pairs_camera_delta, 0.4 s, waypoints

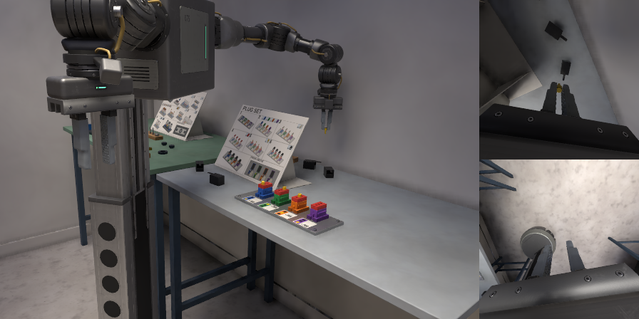R -214 -2 611, -3 96 27, -65 19 -73, 28. L 350 -134 1656, -2 97 26, 100 4 -7, 11. Base. Camera 503, 2 -97 -26

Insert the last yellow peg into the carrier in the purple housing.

R: position x=+0 y=+0 z=+0 rotation rx=+0.0 ry=+0.0 rz=-0.1 | L: position x=-9 y=+42 z=-169 rotation rx=-0.2 ry=-1.0 rz=-0.1 grip=-11 | base forward=+0 left=+0 turn_left=+0.0
